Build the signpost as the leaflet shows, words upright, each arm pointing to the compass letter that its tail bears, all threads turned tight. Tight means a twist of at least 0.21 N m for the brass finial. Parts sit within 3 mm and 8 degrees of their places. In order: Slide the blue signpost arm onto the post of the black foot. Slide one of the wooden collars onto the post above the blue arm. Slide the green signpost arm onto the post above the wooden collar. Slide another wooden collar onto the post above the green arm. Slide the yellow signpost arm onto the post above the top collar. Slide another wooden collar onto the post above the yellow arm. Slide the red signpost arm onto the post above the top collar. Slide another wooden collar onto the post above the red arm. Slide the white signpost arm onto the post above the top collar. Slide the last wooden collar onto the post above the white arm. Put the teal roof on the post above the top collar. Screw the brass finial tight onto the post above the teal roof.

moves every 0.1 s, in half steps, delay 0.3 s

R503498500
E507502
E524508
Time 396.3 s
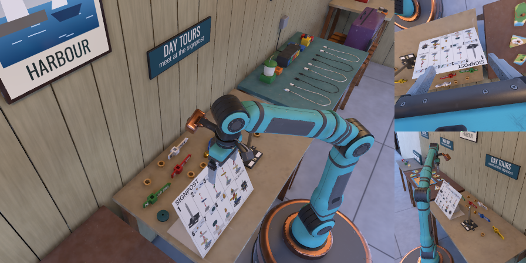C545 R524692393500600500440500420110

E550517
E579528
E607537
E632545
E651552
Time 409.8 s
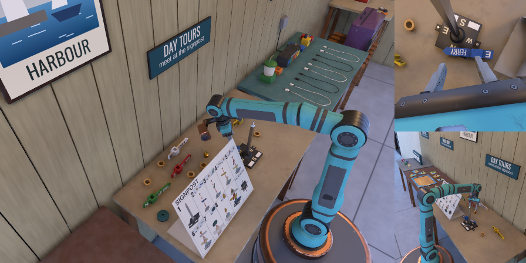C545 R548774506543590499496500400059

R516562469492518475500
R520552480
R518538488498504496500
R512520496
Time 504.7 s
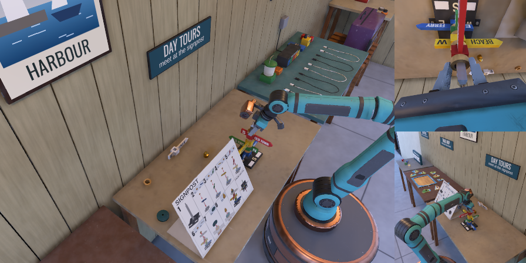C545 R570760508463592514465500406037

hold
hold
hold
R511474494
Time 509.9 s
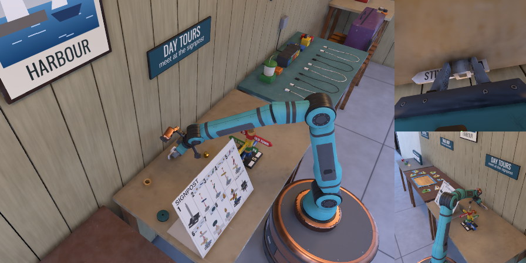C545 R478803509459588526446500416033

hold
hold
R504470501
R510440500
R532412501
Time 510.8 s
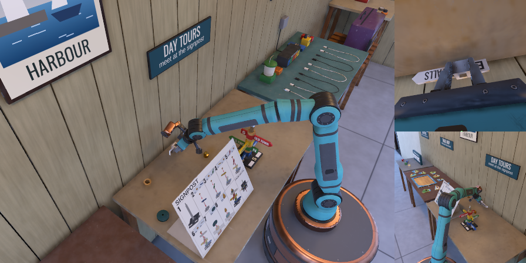C545 R481793509459588526446500416033

R625406504501498498500
R627412502
R627414499
R628414497
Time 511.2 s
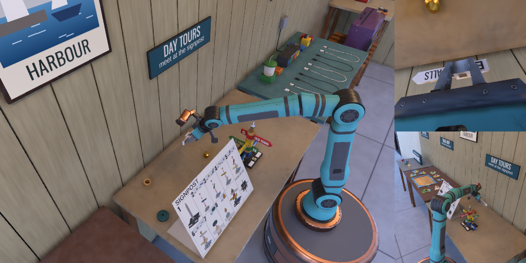C545 R500774511459587526447500415033

R629416492500502500500
R631416489500504500500
R631418486500504500500
R632420484500504500500
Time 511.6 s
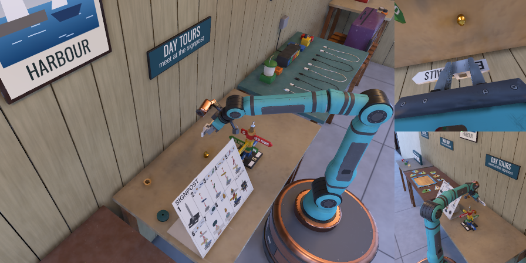C545 R523759510459587526447500415033

R632424483500504500500
R629434483500506500500
R621446484500506500500
R604466489
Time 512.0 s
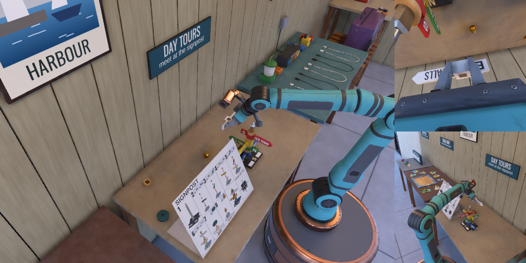C545 R547744508459587527445500416033

R585482491501504498500
R556502500
R530516506
R510516507
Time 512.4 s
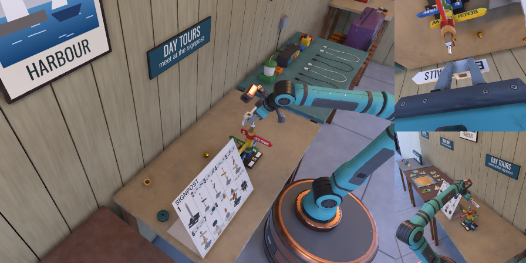C545 R569735505459587528443500418033

hold
hold
hold
hold
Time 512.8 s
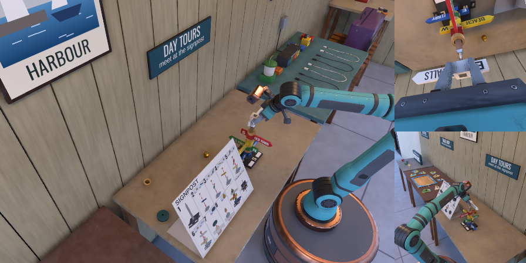C545 R574737506460587529442500419033

hold
R501498498
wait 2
R501520498497502501500
R502542497
R502550497
R502542497
R501540498
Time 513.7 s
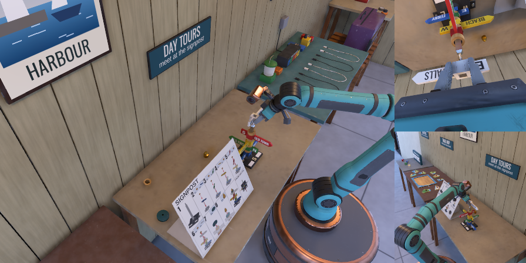C545 R574738506461587529441500419033

R503542499
R501544498
R501540498
R501528498
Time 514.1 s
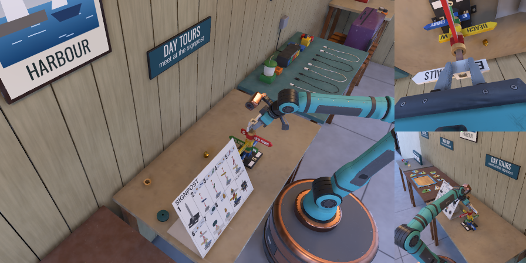C545 R574747506461587528441499419033

R501514498
R503504499
R501500498500500500527
hold
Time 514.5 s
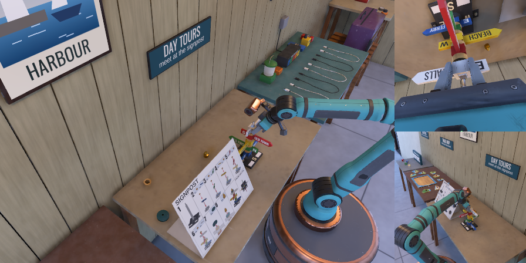C545 R574755506461587528441499419033

R501500498
hold
hold
hold
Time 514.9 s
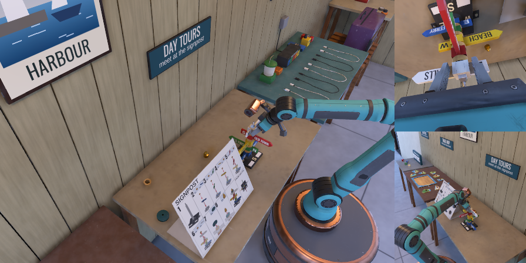C545 R574756505461588528441499419058

E494501
E475506
E446512
E413520
E384527
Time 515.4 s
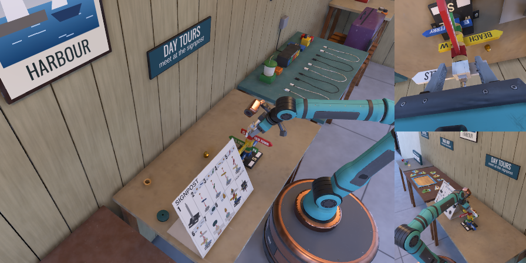C545 R574756506461588528441499419060

E362532
E348535
E344536
E350534
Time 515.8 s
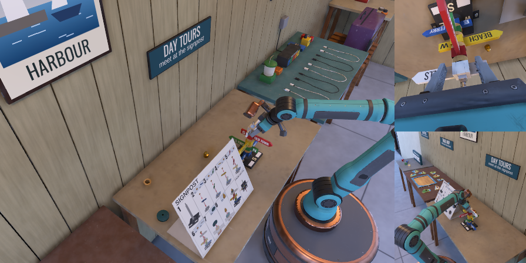C545 R574756506461588528441499419060

E366531
E391525
E422518
hold
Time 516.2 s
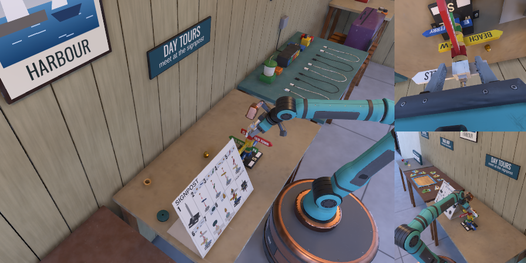C545 R574756506461588528441499419060

hold
hold
hold
hold
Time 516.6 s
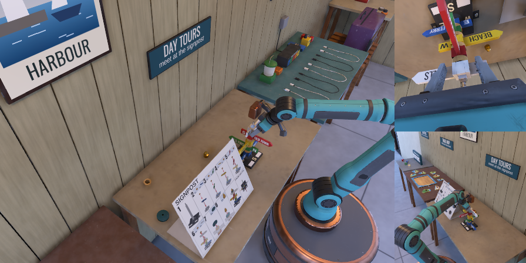C545 R574756506461588528441499419060

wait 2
R511474492
R523448488
R536428498502502499500
R538426522503506500500
R534432550501510502500
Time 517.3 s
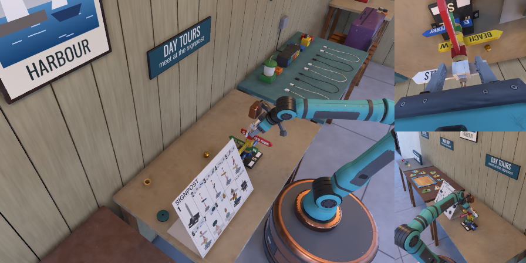C545 R574755505461588528441499419060

R525440574501514502500
R511454603501518502500
R496464625504520502500
R485474642505522503500
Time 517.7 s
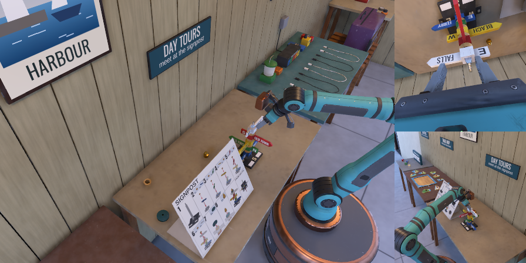C545 R581742508461587530439500421060

R478482651506524503500
R472486654506526503500
R469490655506526503500
R469490655507524504500
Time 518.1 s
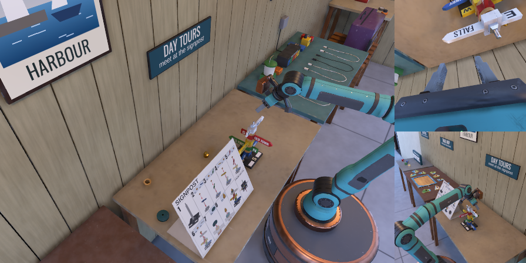C545 R581735530464586535430500429060

R469492654508524503500
R470492652506524502500
R471492645505524503500
R473494629505522503500
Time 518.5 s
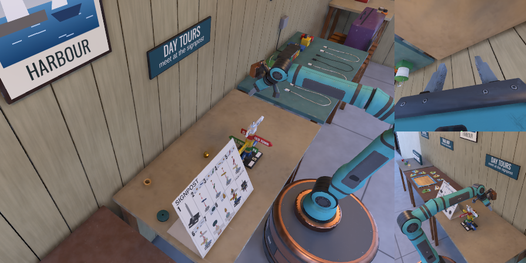C545 R576733558468585543420500441060

R479494608506518501500
R485496580506512501500
R489496555504508502500
R495496529
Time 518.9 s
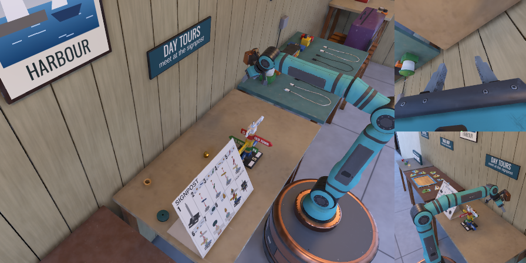C545 R570731585474583549412499453060

hold
hold
hold
hold
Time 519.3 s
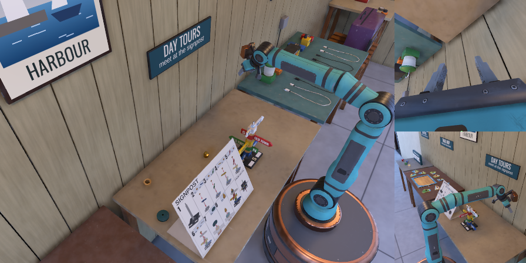C545 R568731597476582552409500459060

R500498500
hold
R498498499
hold
hold
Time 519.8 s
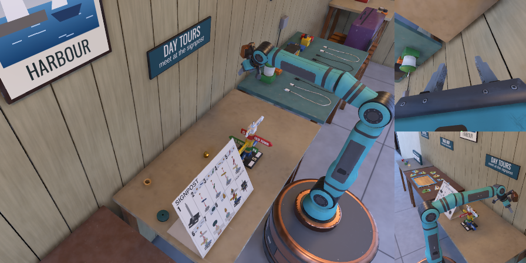C545 R568731597476582552409500459060

hold
hold
B500503500
B499507500
B498511500
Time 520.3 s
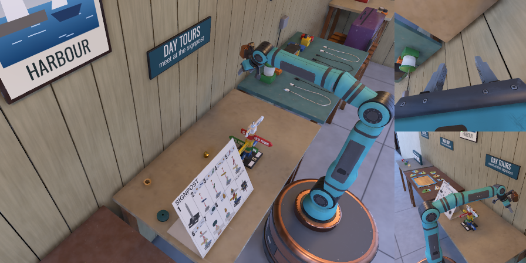C545 R567731597476582552409500459060

B497516500
B496521500
B495526500
B495530500
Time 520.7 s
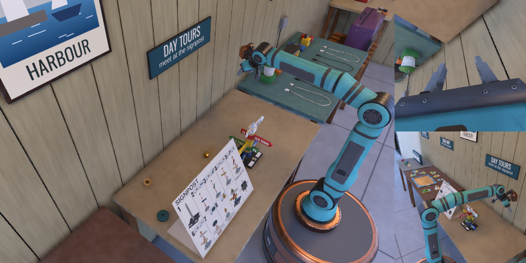C545 R566731595476582552409500459060

B494534500
B494538500
B493543500
B492547500
